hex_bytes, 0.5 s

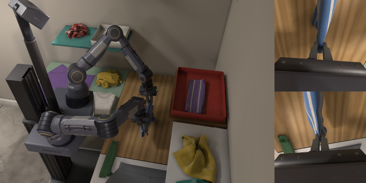R 11 1248 960, 14 99 0, 97 -14 -22, 4. L 61 1249 1180, 13 99 -7, -97 14 22, 13. Base. Camera 2154, -1 70 72, 100 2 0

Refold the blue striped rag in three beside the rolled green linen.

7E665DA9484380F807F617EC9AFA907C27F47FFEC3800800800
